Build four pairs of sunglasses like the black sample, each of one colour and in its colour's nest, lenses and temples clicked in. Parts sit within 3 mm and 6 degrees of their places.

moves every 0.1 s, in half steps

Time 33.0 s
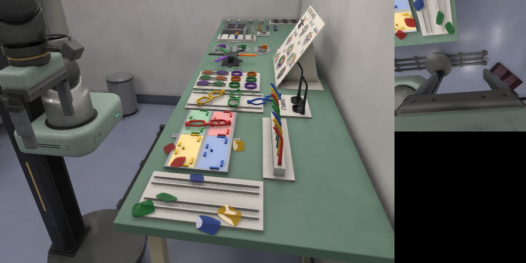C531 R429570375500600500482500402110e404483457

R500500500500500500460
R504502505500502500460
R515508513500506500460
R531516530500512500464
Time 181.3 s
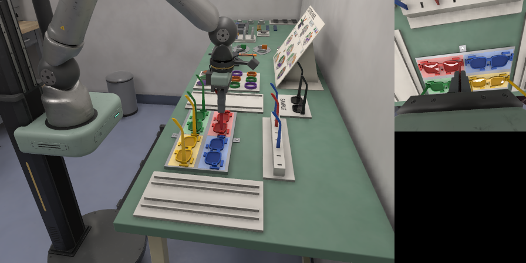C531 R515606458500600501479501402003e441495464

R502506499
R500508500
R500510500
R500512500
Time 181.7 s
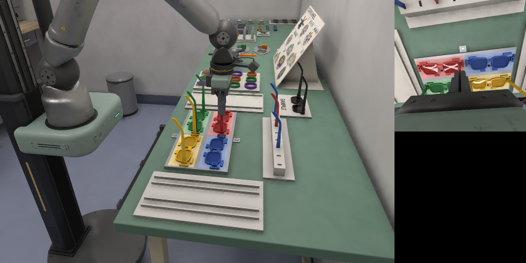C531 R515608458500600501479501402003e442496463

R500516500
R500516500
R500518500
R500516500
R500508500
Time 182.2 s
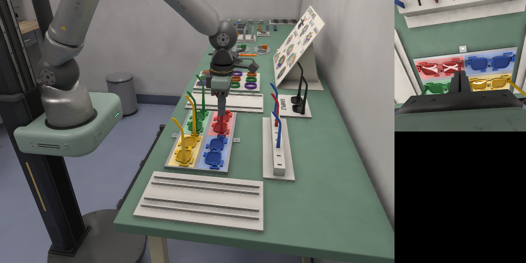C531 R515608458500600500479500402003e443496463

R500502500
R500500500
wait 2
R500500500500500500511
hold
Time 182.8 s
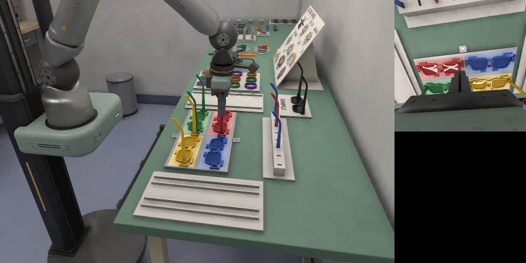C531 R515608458500600501479500402005e443496463

hold
hold
R505500497
R514500498
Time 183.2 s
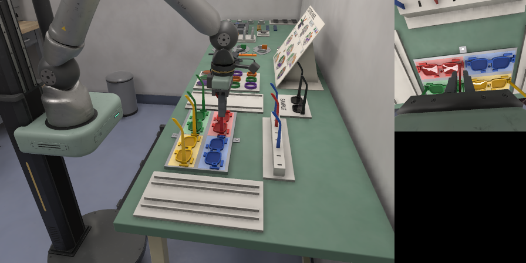C531 R516608458500600501479500402014e443496463

R531502496
R554502497
R574504503500498500500
R586508511499496498500
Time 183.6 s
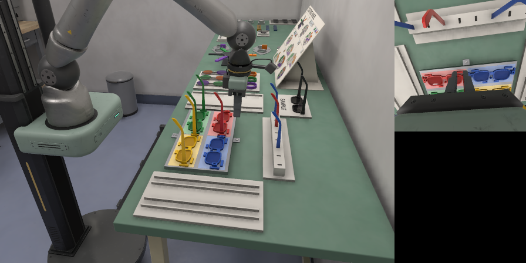C531 R529609458499600501480500402014e451502463

R586508515498496496500
R578508517
R561506513499498498500
R539504508501498497500
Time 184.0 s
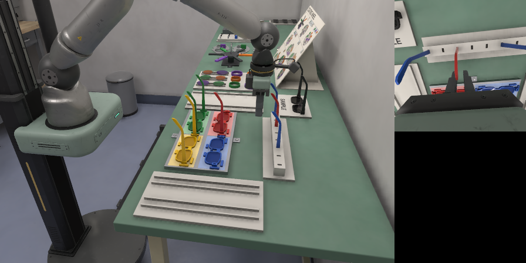C531 R545611461501600500482500402014e462512464

R520502504
R507502501499500498500
R503500501
hold
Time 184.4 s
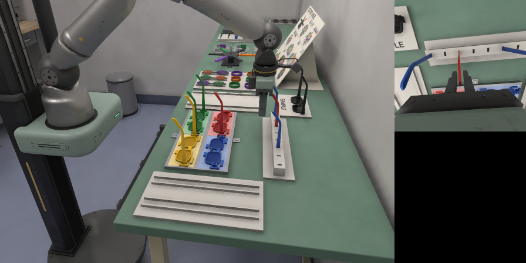C531 R546611462502600500482500402014e464514464

hold
R510500498
R520500495
R536502492
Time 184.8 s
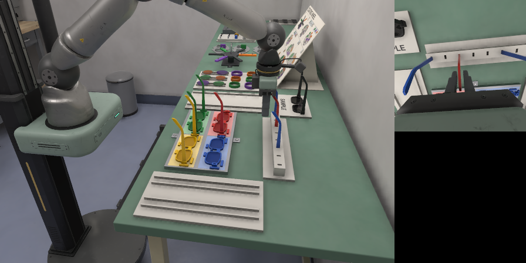C531 R550611461502600500482500402014e465515464

R547500492
R541500492
R526500495
R513500499
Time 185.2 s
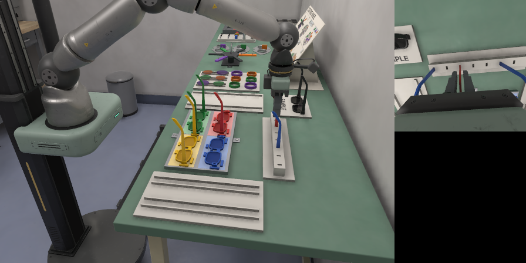C531 R557611459502600500482500402014e470523463

hold
R500498500
R500498500499498498486
hold
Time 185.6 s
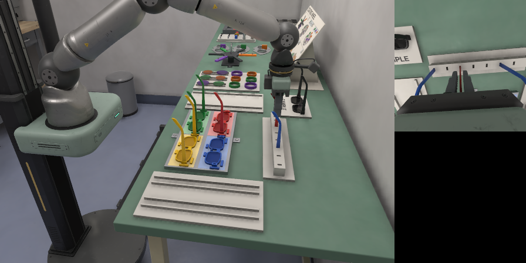C531 R557611459502600499483500401003e470523463

R500500500500500500500
hold
hold
hold
R500490500
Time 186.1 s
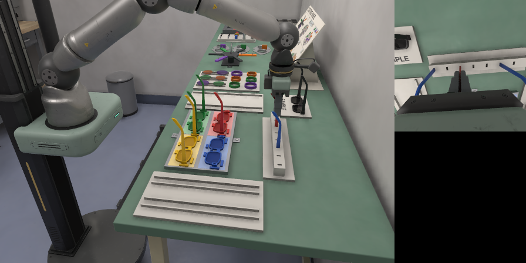C531 R557611459502600499483500401003e471523463

R500478500
R498468501
R498464501
R500468500
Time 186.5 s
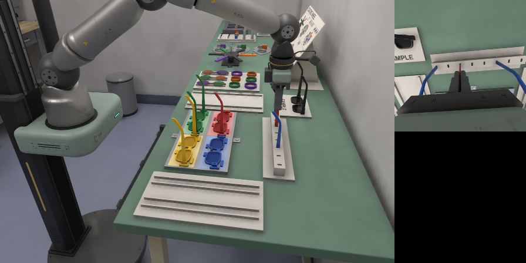C531 R557605459502600499483500401003e469521464

R498476501
R493490508
R484500518
R469504534
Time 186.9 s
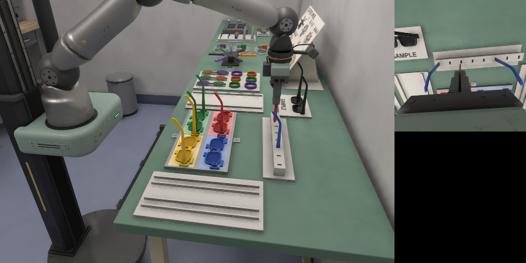C531 R555601461502600499483500401003e467518465

R454504548501502502500
R440504561
R435508570501502502500
R433506570
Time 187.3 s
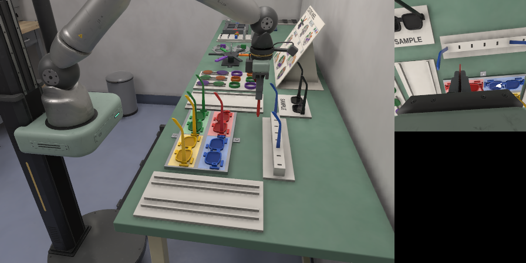C531 R543603474502600500482500402003e459508470

R435506570501502502500
R439506563501504502500
R448506555
R463504539
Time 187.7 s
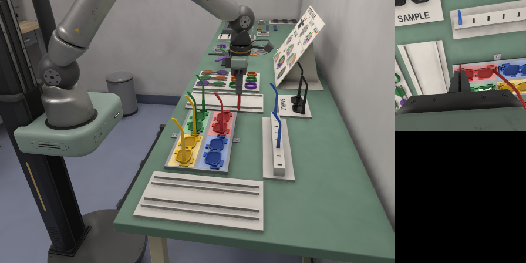C531 R530604488501600500480500402003e451501476

R478502523
R492500510
R499500503
hold
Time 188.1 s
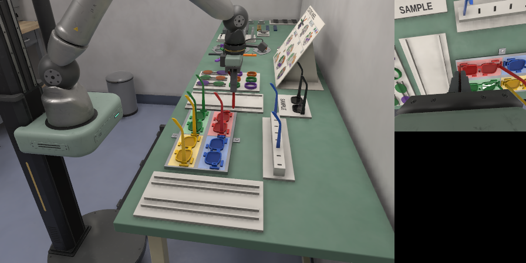C531 R527604492501600500480500402003e450500477

hold
R488502503501500502500
R478504506
R478506504
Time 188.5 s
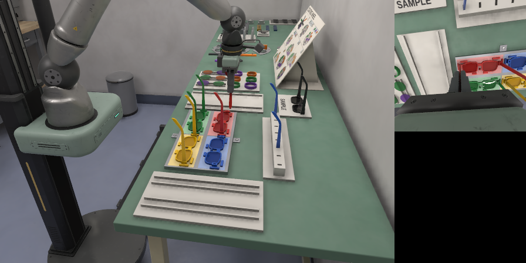C531 R524605492500600501480501402003e449499477

R482506504
R490506502
R496506502
R500508500499500503500
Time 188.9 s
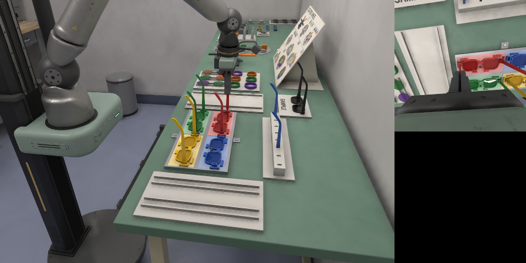C531 R522606493500600500480500402003e448499478

R500508500
R500510500500500500500
R500512500
R500514500
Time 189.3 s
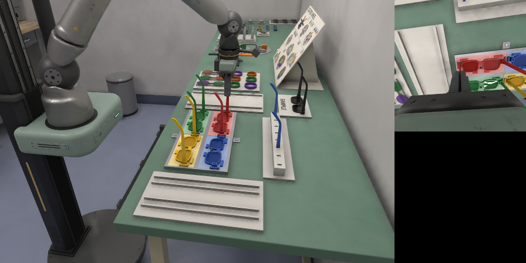C531 R522608493499600500480500402003e449500478

R500518500
hold
hold
R500510500
R500502500
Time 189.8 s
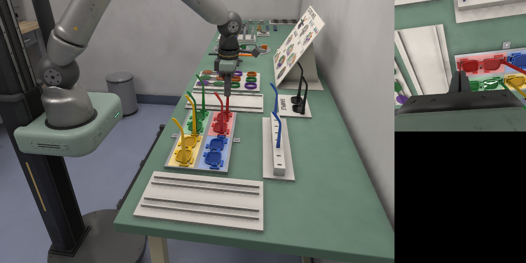C531 R522608493499600500480500402003e449500478

R500500500
hold
hold
R500500500500500500511
hold
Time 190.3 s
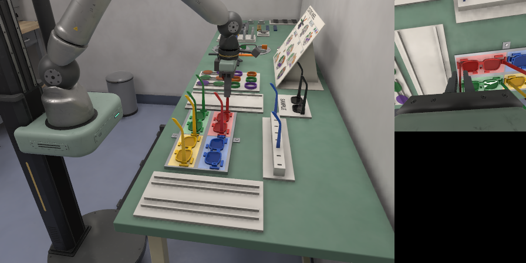C531 R522608493499600500480500402014e449500478

hold
hold
R505500497
R514500498
R530502493
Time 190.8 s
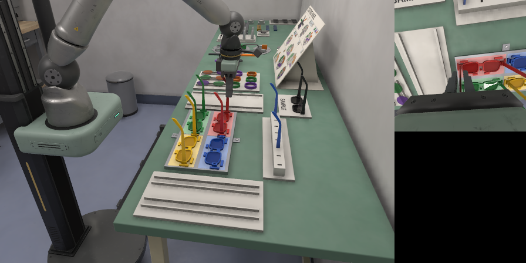C531 R524608493499600500480500402014e450500478

R549502486
R566504476499500498500
R577506467499498498500
R575508463501496497500
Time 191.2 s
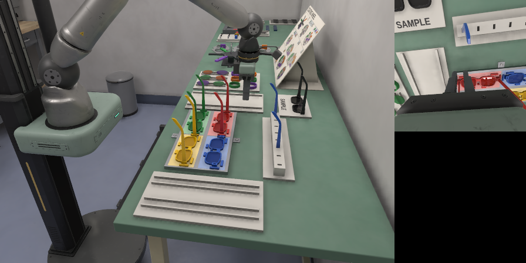C531 R540609486500600500481500402014e459508476

R567508464500496496500
R552506474
R534504482
R517502490
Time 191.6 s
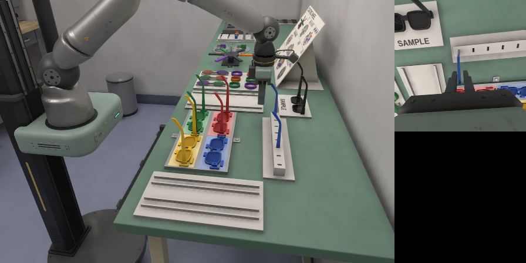C531 R549611481501600500482500402014e466515473

hold
hold
hold
R511500499
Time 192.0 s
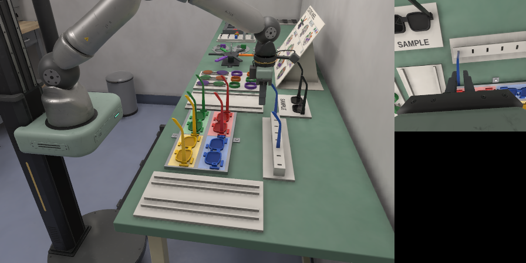C531 R550611481502600500482500402014e466516473

R522500496500498500500
R537502494
R547500492
R541500494499500498500
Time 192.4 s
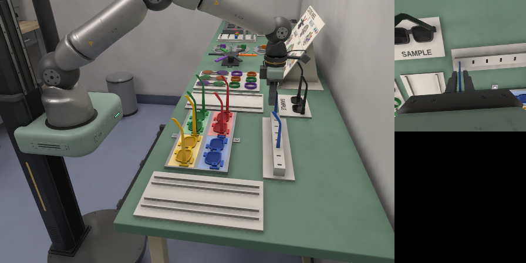C531 R559611479502600500483500401014e471523473

R527500496
R513500499
hold
hold
R500500500500500500486
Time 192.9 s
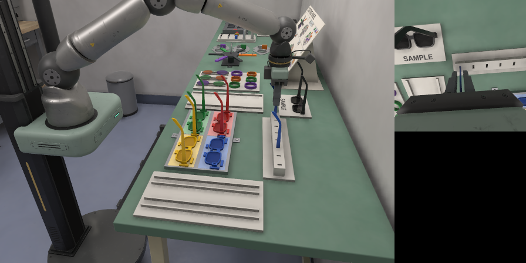C531 R561611479502600500483500401014e473526473

R500500500
hold
hold
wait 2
R500490500
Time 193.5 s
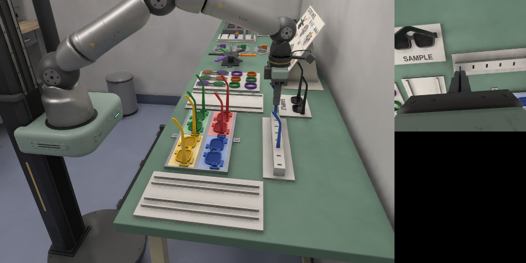C531 R561611479502600500483500401003e473526473

R500478500
R500466500
R500464500
R498470501
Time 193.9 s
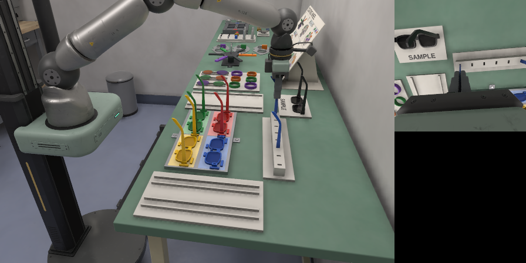C531 R561605479502600500483500401003e472524473

R497478499
R490488492
R476498482
R454504468
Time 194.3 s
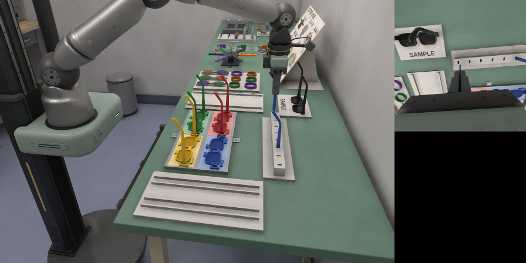C531 R558601477502600500483500401003e469520472

R435506455
R421506444501500502500
R415506440
R412506439
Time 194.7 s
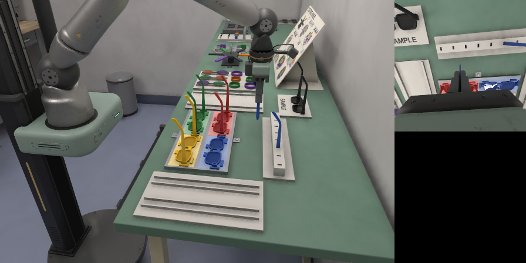C531 R542603466502600500483500401003e458507467

R412506439499502503500
R419506440e450464473
R430506449
R448504464501500502500
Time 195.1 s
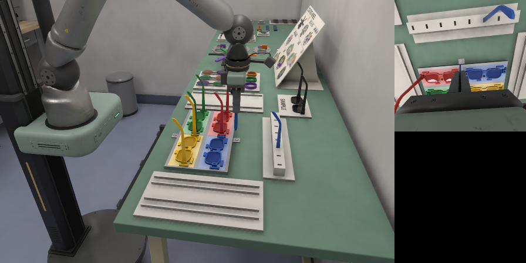C531 R524604453501600500482500402003e446499461

R469502481
R487502491
R496500495
hold
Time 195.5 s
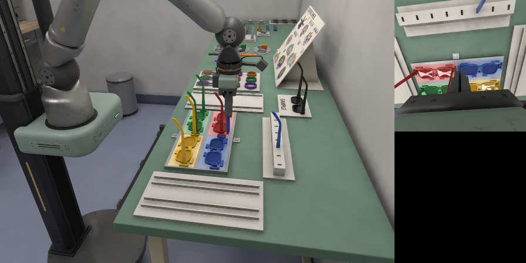C531 R519605450501600500482500402003e443497460

hold
R490502502500502500500
R479504503
R479504503500504500500
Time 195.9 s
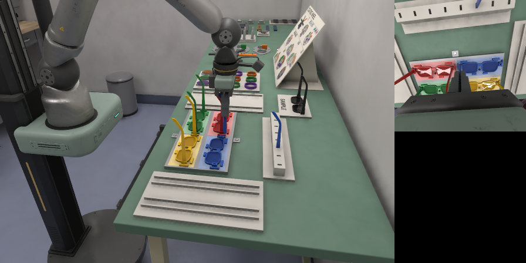C531 R516605450501600500481500402003e442496461

R483504501
R489506501
R496506500
R500506500
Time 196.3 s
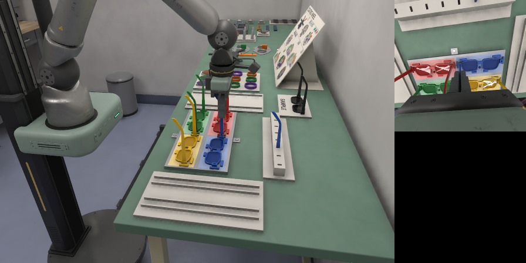C531 R515606451501600500480500402003e441495461

R500508500
R500510500
R500512500
R500516500
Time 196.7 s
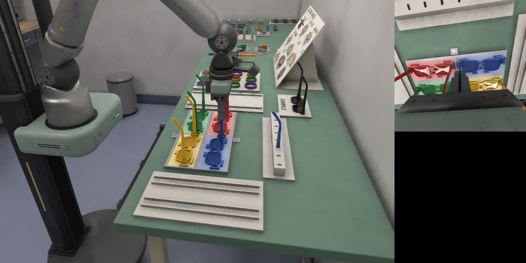C531 R514608451500600500480500402003e442496461

R500516500
R500516500
R500514500
R500508500
R500500500
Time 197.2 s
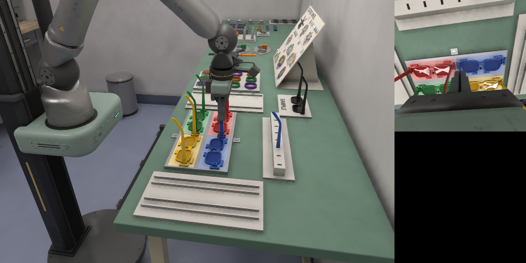C531 R515609451500600500480500402003e442496461

hold
hold
R500500500500500500511
hold
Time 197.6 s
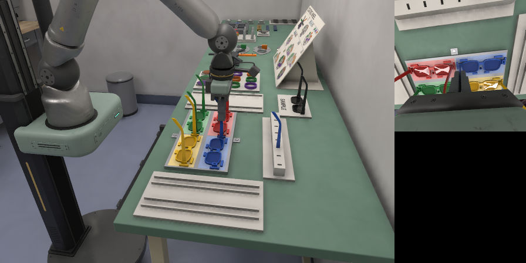C531 R514609451500600500480500402003e442496461

hold
hold
R502498499
R512498497
R523500494
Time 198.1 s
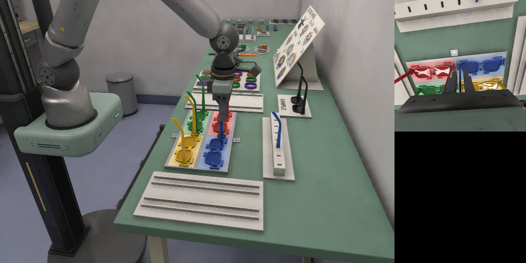C531 R516608450501600500480500402014e443497460

R543504484
R560504472
R569506455499498498500
R570506441
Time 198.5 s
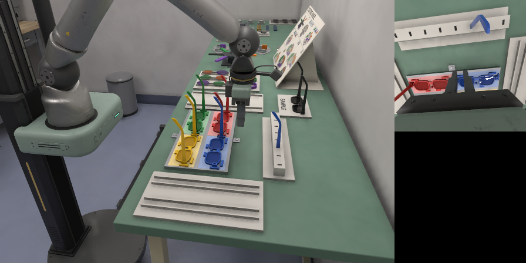C531 R530609442501600500481500402014e451503457

R564508442499498498500
R555508448499496498500
R540504462
R523502478
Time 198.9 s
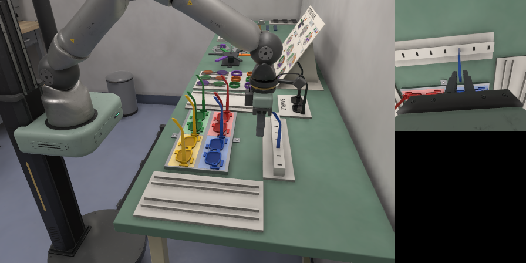C531 R540611433501600500483500402014e459513451

R510500493
hold
R500500500
hold
R502500499
R510500498
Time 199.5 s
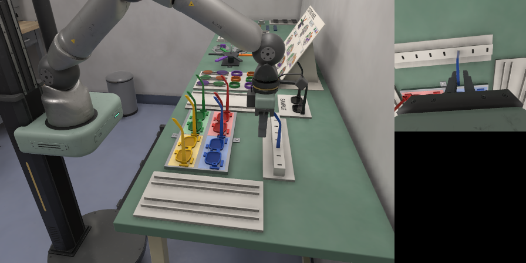C531 R541611431502600499483500402014e460514451

R521500497
R538500496
R548502493502500499500
R541502494
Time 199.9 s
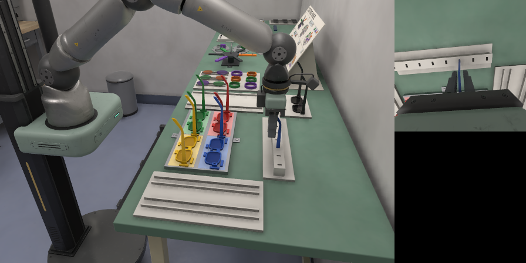C531 R549611430502600500483500402014e465520450

R527500496
hold
hold
R499500498499500498486
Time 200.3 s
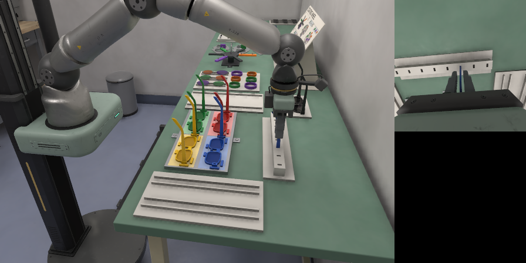C531 R552611430502600500483500402014e467523450

hold
R500500500500500500500
hold
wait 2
R500488500
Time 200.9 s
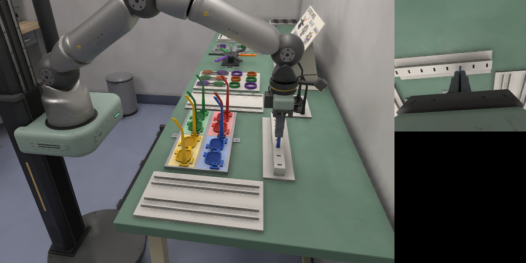C531 R552611430502600500483500402003e467523450

R500478500
R500468500
R500464500
R500468500
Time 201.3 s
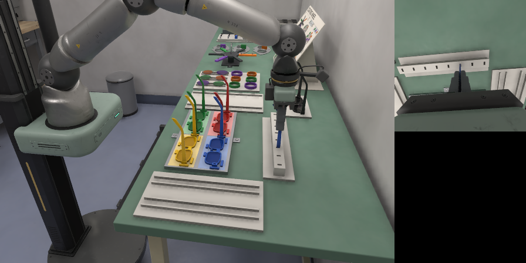C531 R552604430503600500483500402003e466521450

R497478499
R489490496
R479498492
R460504485
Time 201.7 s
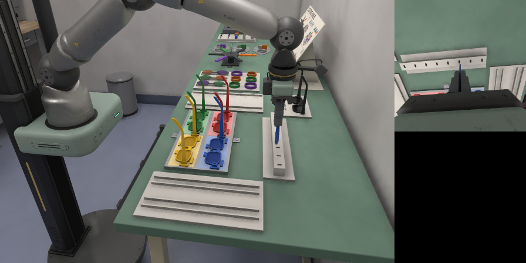C531 R550601429503600500483500402003e464518450

R441506477501502502500
R423506472
R415506469501502502500
R412506466
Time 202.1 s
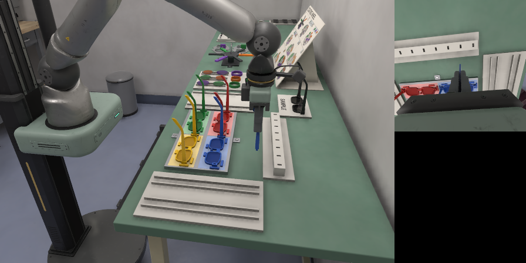C531 R534603423502600500481501402003e453508448

R414508467499502503500
R421506473
R434504476501502502500
R454504482
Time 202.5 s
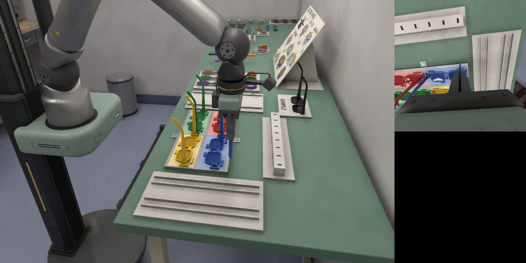C531 R516604417501600500480500402003e443500447

R471504489
hold
hold
hold
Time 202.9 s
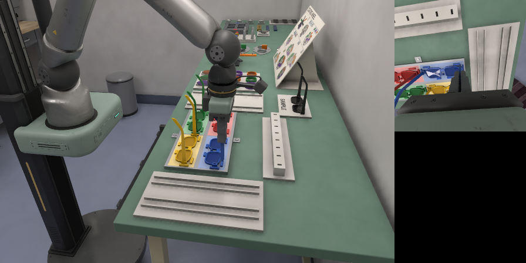C531 R512605415501600500480501402003e441499447

R500500500
R497500499
R489502501
R480502505499498503500
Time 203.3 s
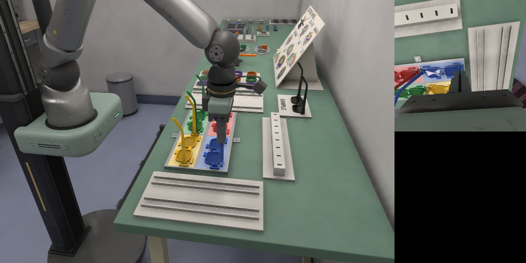C531 R511605415501600500480500402003e441499447

R478504506
R482506504
R489508501
R497506499
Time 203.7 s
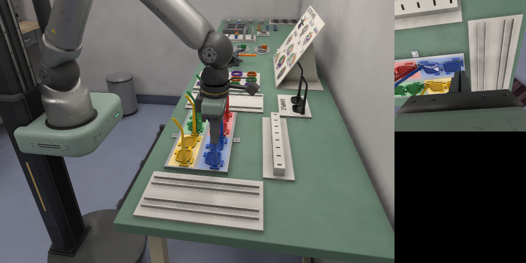C531 R508606416499600500481500402003e439498448

R500506500
R500506500
R500510500
R500514500
